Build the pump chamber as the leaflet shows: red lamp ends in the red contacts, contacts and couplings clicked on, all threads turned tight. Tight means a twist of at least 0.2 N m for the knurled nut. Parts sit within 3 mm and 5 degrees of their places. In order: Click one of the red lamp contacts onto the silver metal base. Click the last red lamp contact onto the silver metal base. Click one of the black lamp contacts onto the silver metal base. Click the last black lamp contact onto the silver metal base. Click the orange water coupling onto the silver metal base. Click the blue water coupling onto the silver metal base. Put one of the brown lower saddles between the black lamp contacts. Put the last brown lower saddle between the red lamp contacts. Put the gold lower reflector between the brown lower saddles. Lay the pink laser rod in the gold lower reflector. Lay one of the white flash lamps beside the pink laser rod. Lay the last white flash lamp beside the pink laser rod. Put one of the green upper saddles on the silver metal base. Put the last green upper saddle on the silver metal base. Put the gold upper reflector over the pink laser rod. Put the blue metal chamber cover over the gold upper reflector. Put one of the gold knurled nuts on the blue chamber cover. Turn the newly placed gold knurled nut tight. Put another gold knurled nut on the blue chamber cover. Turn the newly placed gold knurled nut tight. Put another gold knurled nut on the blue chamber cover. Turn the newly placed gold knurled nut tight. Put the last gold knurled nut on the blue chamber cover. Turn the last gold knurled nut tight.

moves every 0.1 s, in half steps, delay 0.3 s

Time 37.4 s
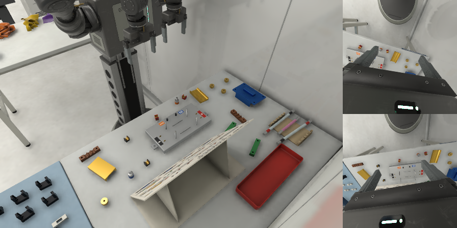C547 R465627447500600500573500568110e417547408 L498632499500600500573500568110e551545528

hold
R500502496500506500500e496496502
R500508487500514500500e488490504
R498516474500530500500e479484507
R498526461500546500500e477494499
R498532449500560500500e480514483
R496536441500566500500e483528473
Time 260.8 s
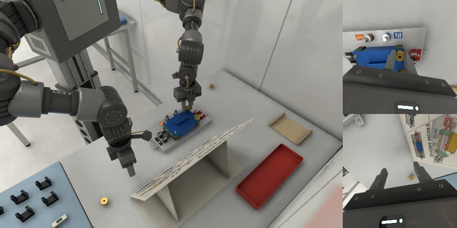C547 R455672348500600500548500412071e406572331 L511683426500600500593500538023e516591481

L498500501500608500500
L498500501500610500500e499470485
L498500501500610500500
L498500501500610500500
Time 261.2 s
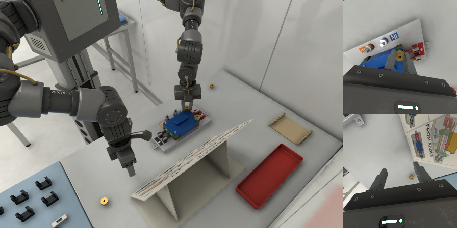C547 R455672348500600500548500412071e406571331 L511683426500600500599500486022e516587480

L498500501502610499500
L498500501502608499500
L498500501500610500500e493466481
L498500501500610500500
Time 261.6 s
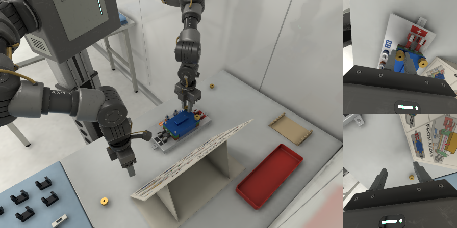C547 R455672348500600500548500412071e406572331 L511683426500600500558500418023e515581478

L498500501502612499500e493482486
L498500501502612499500e496496493
L498500501500610500500e500498496
L498500501500608500500e501500497
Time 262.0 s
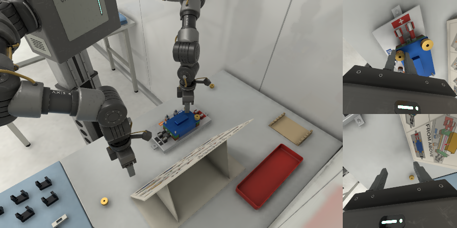C547 R455672348500600500548500412071e406571331 L511683426500600500479500402022e514575475

L498500501500608500500
L498500501500610500500e501498497
L498500501500612500500e503504501
L498500501500610500500e502504499
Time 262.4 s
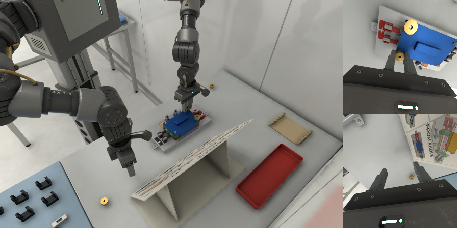C547 R455672348500600500548500412071e406572331 L511683426500600500415500448022e513574474

L498500501502612499500e498504496
L498500501502610499500e500508500
L498498501500610500500
L498498501500610500500e501496497
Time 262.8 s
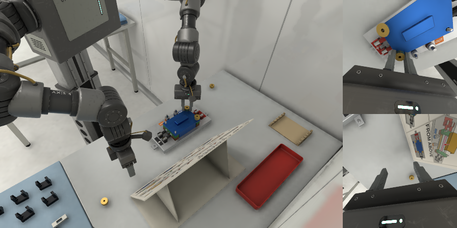C547 R455672348500600500548500412071e406571331 L511683426500600500404500526022e514575474

L498498501500610500500e502504504
L498498501500610500500
L498498501500610500500
L498498501500604500500
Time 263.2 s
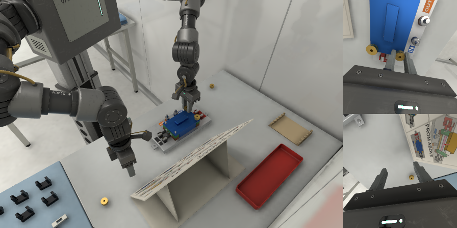C547 R456672348500600500548500412071e406571331 L511683426500600500454500589022e514575475

L498498501500566500500
hold
hold
hold
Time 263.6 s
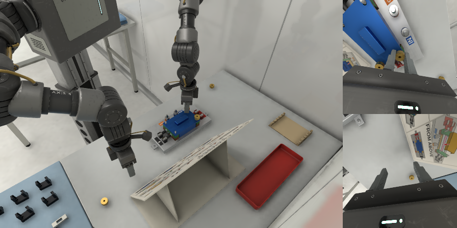C547 R455672348500600500548500412071e406572331 L511683426500600500520500598022e512571472

L498498501500504500513
L498498501500498500500
L498500501500454500500
L501500502500408500500
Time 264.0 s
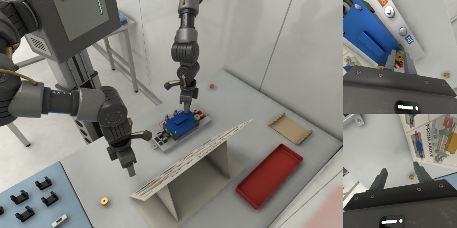C547 R455672348500600500548500412071e406572331 L511683426500600500523500597022e512571472

L503502501500388500500
L503500501500388500500
L500500500500388500500
L500500500500388500500
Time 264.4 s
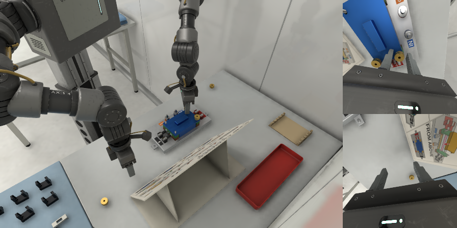C547 R455672348500600500548500412071e406572331 L511683426500600500469500595035e514575474

L499500498500390500500
L500500500500388500500
L500500500500390500500
L500500500500390500500
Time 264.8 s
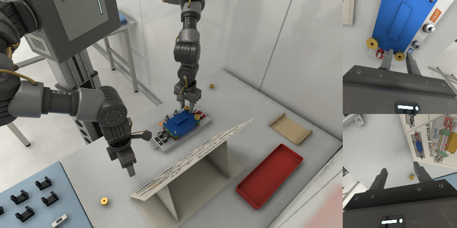C547 R455672348500600500548500412071e406572331 L511683426500600500409500541035e515581478

L500500500500388500500
L500500500500388500500
L498500501500390500500e500518504
L500500500502390499500e497508499
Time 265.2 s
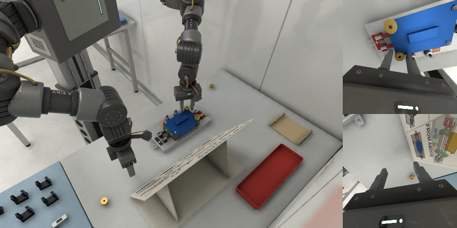C547 R455672348500600500548500412071e406572331 L511683426500600500408500461035e516588480

L500500500500390500500e499506498
L499500498499390498500e499502498
L498500501500388500500e500496496
L498500501500390500500e500496500
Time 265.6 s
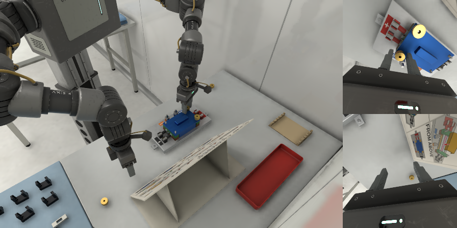C547 R455672348500600500548500412071e406571331 L511683426500600500466500406035e516590481

L500498500500388500500e500498500
L500500500500388500500
L500500500500388500500e499502498
L501500502500388500500e501496502
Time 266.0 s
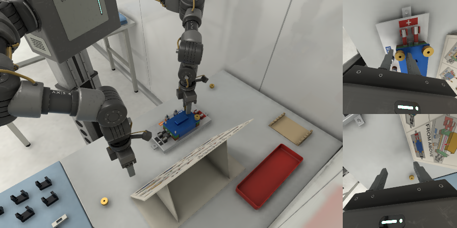C547 R455672348500600500548500412071e406572331 L511683426500600500546500411035e516590481

L500498500500390500500e500494500
L498500501500388500500e500496500
L500500500500390500500e500500500
L500500500500394500500e500498500
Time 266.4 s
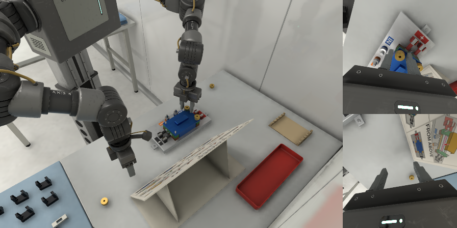C547 R455672348500600500548500412071e406571331 L511683426500600500597500474035e516590481

L500500500500420500500
L500498500500450500465
L500500500500476500500e500500504
hold
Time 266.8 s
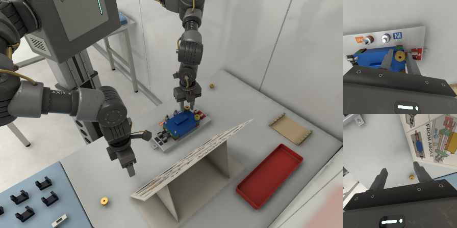C547 R455672348500600500548500412071e406572331 L511683426500600500589499545035e516590481

L498500501
L498500501
hold
L498500501500508500500
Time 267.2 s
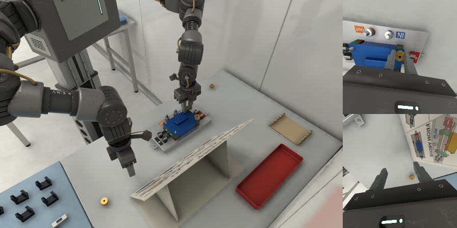C547 R455672348500600500548500412071e406572331 L511683426501600500584499554023e516590481

L498500501500544500500
L498500501500584500500
L498500501500602500500e501472493
L498500501500606500500
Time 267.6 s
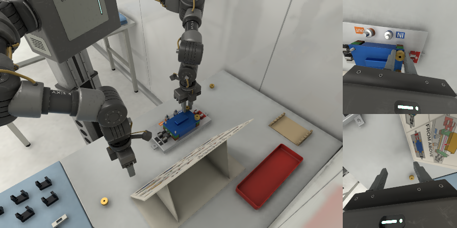C547 R455672348500600500548500412071e406572331 L511683426501600500591499542022e516590481

L498500501500606500500
L498500501500606500500
L498500501502604499500e493470483
L499500503502606499500
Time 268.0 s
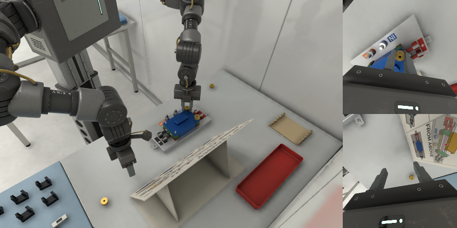C547 R455672348500600500548500412071e406572331 L511683426500600500594500467022e516584479

L499500503502606499500
L499500503502606499500
L501500502502604499500
L500500500502606499500e493486486
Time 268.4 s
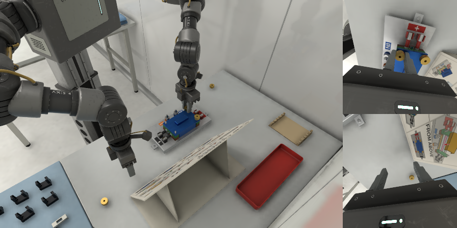C547 R455672348500600500548500412071e406572331 L511683426500600500543500410022e515578476

L500500500502604499500e498496496
Re499496498 L500500500502606499500
Re504492500 L500500500502606499500e498498496
L500500500500606500500e502504499
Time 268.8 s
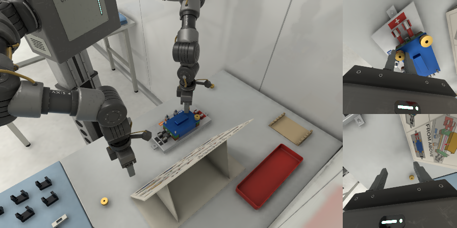C547 R455672348500600500548500412071e406572331 L511683426500600500468500405022e514575475

L500500500500606500500e501506502
L500500500500606500500e498500501
L500500500500606500500e501500497
L500500500500608500500e501500497
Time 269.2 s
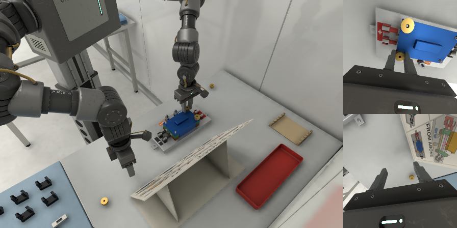C547 R455672348500600500548500412071e406571331 L511683426500600500410500456022e514575474

L500500500500606500500e502502499
L498498501500606500500
L498498501500606500500
L498498501500606500500e504506503
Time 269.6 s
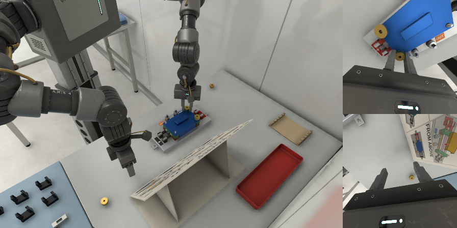C547 R455672348500600500548500412071e406571331 L511683426500600500405500533022e514575474

L498498501500606500500
L498498501500606500500
L498498501500606500500
L498498501500600500500
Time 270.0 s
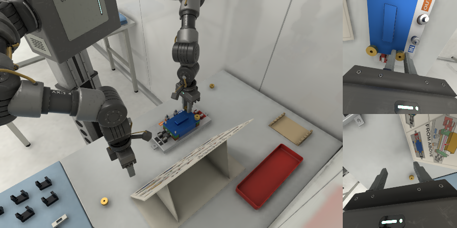C547 R456672348500600500548500412071e406571331 L512683426500600500456500590022e513574474

L498498501500562500500
L498498501500524500500
hold
hold
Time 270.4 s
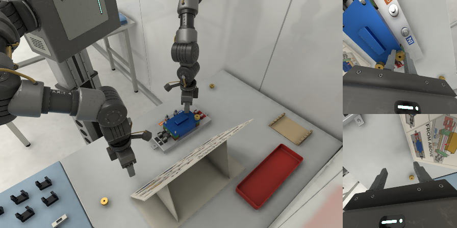C547 R455672348500600500548500412071e406571331 L512683426500600500520500598022e511569471

L498498501500502500513
L498498501500496500500
L498500501500454500500
L501500502500408500500
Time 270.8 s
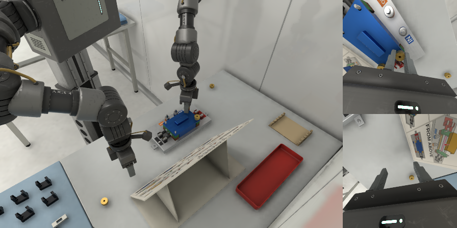C547 R455672348500600500548500412071e406571331 L512683426500600500523500597022e511569471

L501500502500390500500
L500502500500388500500
L500500500500388500500
L500500500500390500500
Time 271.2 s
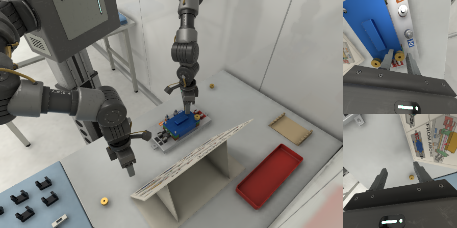C547 R455672348500600500548500412071e406571331 L511683426500600500470500595035e513573473

L500500500500388500500
L500500500500388500500
L500500500500388500500
L500500500500390500500
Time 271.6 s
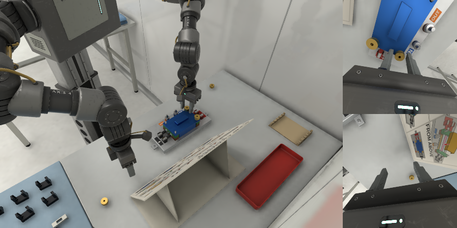C547 R455672348500600500548500412071e406571331 L511683426500600500409500542035e515580477

L500500500500390500500
L500500500500390500500
L500500500499390498500
L500500500502390499500
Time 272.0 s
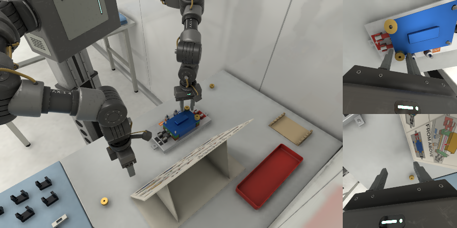C547 R455672348500600500548500412071e406571331 L511683426500600500408500461035e516586480

L498500501500390500500e500506500
L498500501500388500500e501496497
L500500500500390500500e500500500
L499498498500388500500e499498498
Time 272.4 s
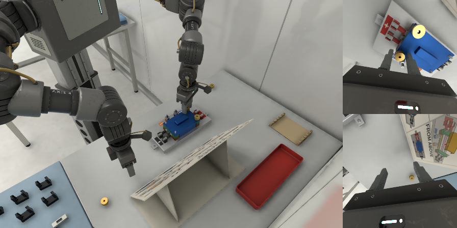C547 R455672348500600500548500412071e406571331 L511683426500600500466500406035e516591481

L500500500500388500500e499500498
L500500500500388500500e499500498
L501500502500390500500e500502500
L498500501500388500500e500498500
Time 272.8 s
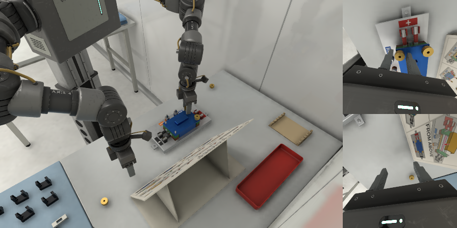C547 R455672348500600500548500412071e406571331 L511683426500600500546500411035e516590481

L498500501500388500500e500500500
L500498500500390500500e500498500
L500500500500390500500e500496500
L500500500500394500500e499500498
